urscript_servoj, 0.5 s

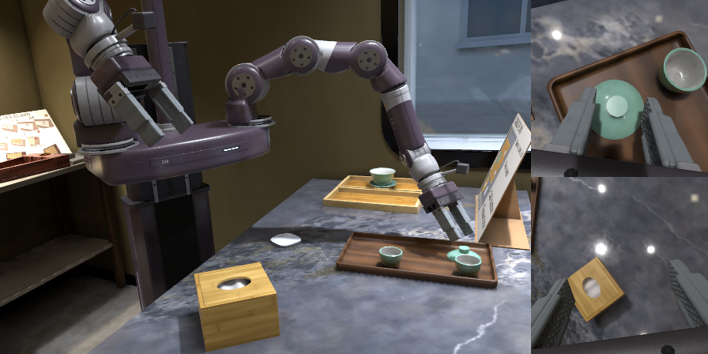R joints 17 2 5 128 54 38 80, 419 -178 417, 43 39 -81, 67 -74 0, 94. L joints 47 68 17 77 108 29 29, 492 497 69, 62 -1 -78, -1 -100 1, 45. Torso joints 780. Base. Camera 1040 -410 503, -81 52 -26, 56 83 -8
servoj([0.2904, 0.0273, 0.0868, 2.2408, 0.9401, 0.6687, 1.3884]) # right
rq_move(0) # right
servoj([0.8148, 1.1861, 0.2994, 1.3381, 1.8866, 0.5059, 0.5104]) # left
rq_move(132) # left
set_torso([0.780])
set_base([0.000, 0.000, 0.0000])

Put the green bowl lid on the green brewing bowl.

servoj([0.2908, 0.0262, 0.0870, 2.2420, 0.9403, 0.6686, 1.3876]) # right
servoj([0.8005, 1.2867, 0.2827, 1.2424, 1.8904, 0.4981, 0.5233]) # left
